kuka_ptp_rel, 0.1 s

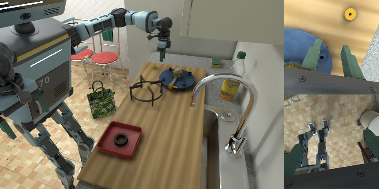R joints 5 133 31 127 132 -76 48, 334 -274 265, 0 0 -100, 0 -100 0, 110. L joints 126 68 -109 80 -83 90 15, 488 525 133, -1 1 -100, -8 100 1, 37. Torso joints 473. Base. Camera 819 -488 669, -34 71 -62, 91 41 -2

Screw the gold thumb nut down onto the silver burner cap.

L: PTP_REL {A1 -0.57, A2 3.01, A3 0.08, A4 2.29, A5 -0.93, A6 -0.64, A7 9.39}
